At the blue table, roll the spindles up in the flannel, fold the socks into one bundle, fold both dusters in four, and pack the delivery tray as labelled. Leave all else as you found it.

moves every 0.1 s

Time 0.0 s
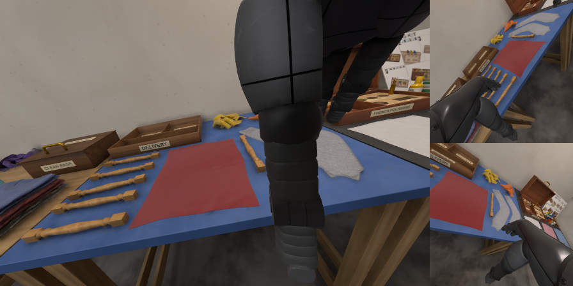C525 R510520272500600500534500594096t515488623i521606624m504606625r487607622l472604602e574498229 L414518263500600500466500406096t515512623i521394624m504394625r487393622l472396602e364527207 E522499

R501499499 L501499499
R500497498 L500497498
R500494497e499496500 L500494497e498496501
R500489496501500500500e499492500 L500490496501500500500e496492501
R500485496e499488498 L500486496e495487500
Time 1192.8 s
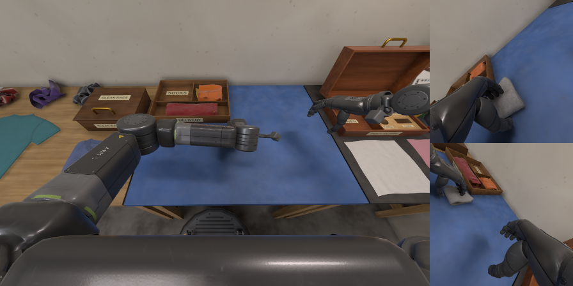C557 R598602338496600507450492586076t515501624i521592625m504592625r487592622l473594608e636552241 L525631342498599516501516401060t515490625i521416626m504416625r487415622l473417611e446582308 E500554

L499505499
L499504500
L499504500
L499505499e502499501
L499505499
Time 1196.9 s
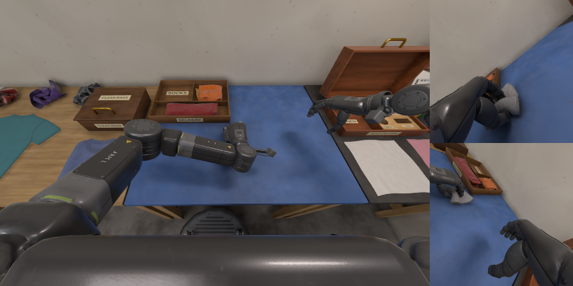C557 R598602338496600507450492586076t515501624i521592625m504592625r487592622l473594608e636552242 L525633347499587549500549413022t515475624i521438626m504438626r487441622l473434609e448586307 E500554

L498505502506499500500t500497500i500507499m500506499r501506499l500505500
Lt500501500i500509499m500507499r501507499l500505500
Lt500501500i499509499m500507499r500507499l500505500
Li499504499m500507499l500505500
Lm500508498r500506499l500505500
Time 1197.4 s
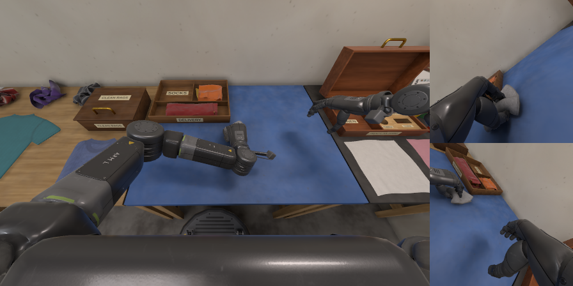C557 R598602339496600507450492586076t515501624i521592625m504592625r487592622l473594608e636552242 L525633348499584554501554416017t515475624i521443627m504443627r487447622l473442609e449587306 E500554

Lm500506498r501506499l500505500
L498505501t500495500i500510498m500504498l500508500
Lt501491498i500512497m501505497
Lt501487497i499514496m501506497
L498505501500500500500t501486497i499513495m501507497
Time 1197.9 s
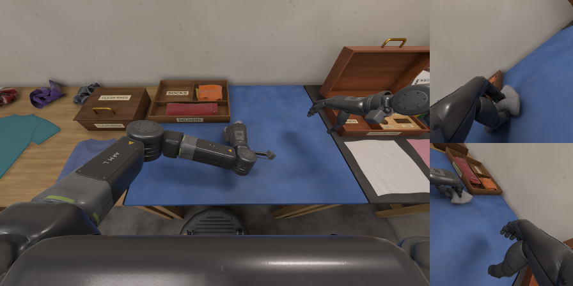C557 R598602338496600507450492586076t515501624i521592625m504592625r487592622l473594608e636552242 L525633348498584554501554416015t515474624i522445627m504444626r487449623l473451609e449586306 E500554

hold
hold
Li498512496
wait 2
L499503501500500500500t501486497
L499501501501500500500i499513496
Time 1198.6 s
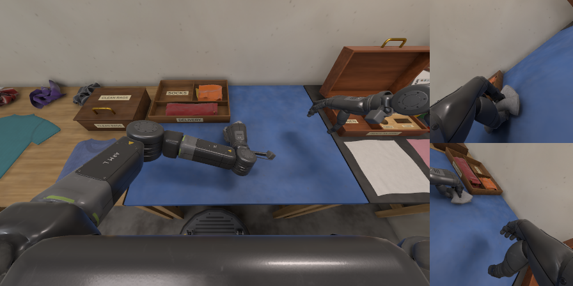C557 R598602338496600507450492586076t515501624i521592625m504592625r487592622l473594608e636552241 L525633348499584555501555416014t515474624i521445627m504445626r487450623l473451609e449587306 E500554

L498499500m500507498
L498498500501500500500
L499496500502500500500t501484497
L499495500i499511496m500506497
L499493499502500500500t501483496m501506497
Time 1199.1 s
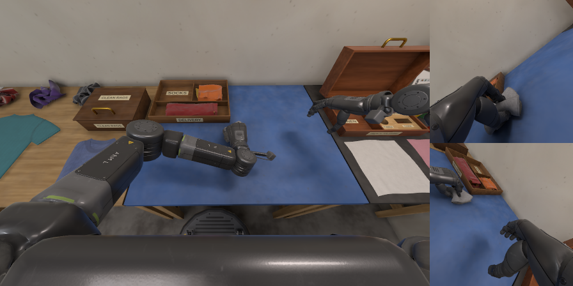C557 R598602338496600507450492586076t515501624i521592625m504592625r487592622l473594608e636552241 L525631348499582557500557418012t515475625i522449626m504447626r487451622l473451609e449586306 E500554

L499492499503500500500t501482496m501507497
L499492499503500500500i498510496
L499491499503500500500
L498490499503500500500e502494503
L498489499503500500500
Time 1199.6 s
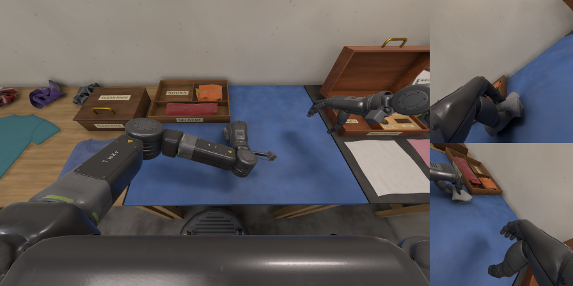C557 R598602338496600507450492586076t515501624i521592625m504592625r487592622l473594608e636552241 L525627347498579561500561421011t515476625i522451625m504449626r487451622l473451609e449584307 E500554

L499488498503500500500
L498489498503500500500
L499492499
Lr500502499
hold
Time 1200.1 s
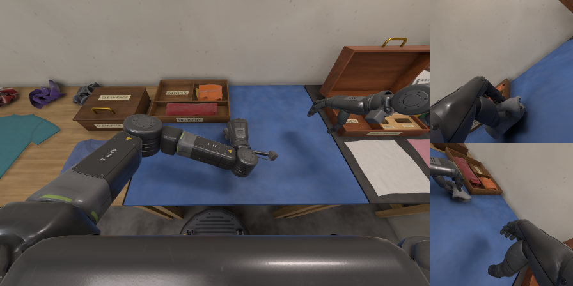C557 R598602338496600507450492586076t515501624i521592625m504592625r487592622l473594608e636552241 L525623347498577564500564423011t515476625i522451625m504449626r487452622l473451609e449583308 E500554

hold
hold
Lr501502499
L498500500
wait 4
L499494499502500500500
L498490499503500500500
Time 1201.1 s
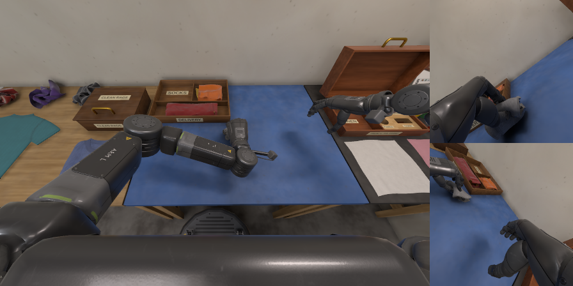C557 R598602338496600507450492586076t515501624i521592625m504592625r487592622l473594608e636552241 L524622347498577564500564423011t515476625i522451625m504449626r488452622l473451609e448583308 E500554

L498488499503500499500
L497489499503500499500
L498488499503500500500
L498488499503500500500e502492503
L498488499503500500500
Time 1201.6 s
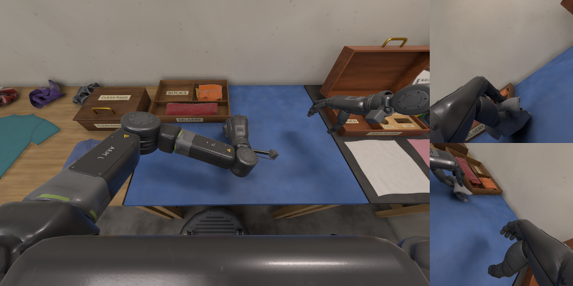C557 R598602338496600507450492586076t515501624i521592625m504592625r487592622l473594608e636552241 L524616347499573568500568427011t515476625i522451625m504449626r488452622l473451609e448580309 E500554

L498489499503500500500
L498489499
L497489499502500500500
L498492499502500500500
hold
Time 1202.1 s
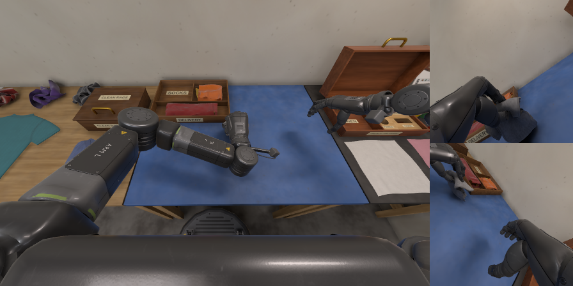C557 R598602338496600507450492586076t515501624i521592625m504592625r487592622l473594608e636552241 L523611347499571571500571429011t515476625i522451625m504449626r488452622l473451609e447578310 E500554

L499499500
hold
hold
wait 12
L494490500
L489482501
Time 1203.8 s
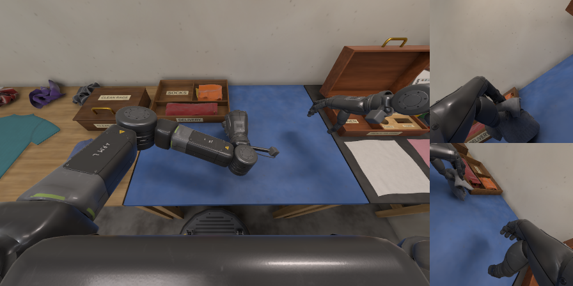C557 R598602338496600507450492586076t515501624i521592625m504592625r487592622l473594608e636552241 L522610347499570571500571430011t515476625i522451625m504449626r488452622l473451609e446577310 E500554

L486479503
L486480504e488486504
L485482505e486485504
L485484505500500499500
L484487506
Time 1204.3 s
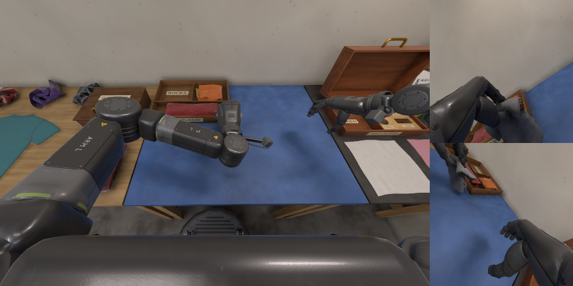C557 R598602338496600507450492586076t515501624i521592625m504592625r487592622l473594608e636552241 L514600350500571571501571429011t515476625i522451625m504449626r488452622l473451609e438571312 E500554

L482489507
L481491508
L480493509
L479494511e480492498
L477495513e479490498
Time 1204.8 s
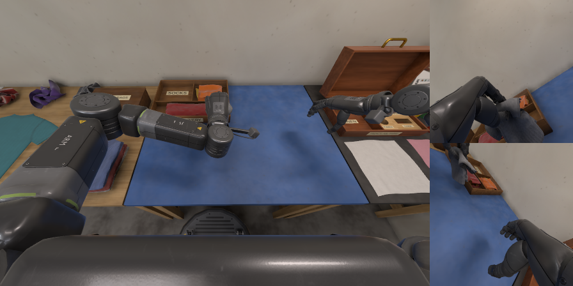C557 R599602338496600507450492586076t515501624i521592625m504592625r487592622l473594608e637552241 L504596355499571571501571429011t515476625i522451625m504449626r488452622l473451609e427567311 E500554

L476495514e478490497
L474496516
L473495518
L473496518
L474496519
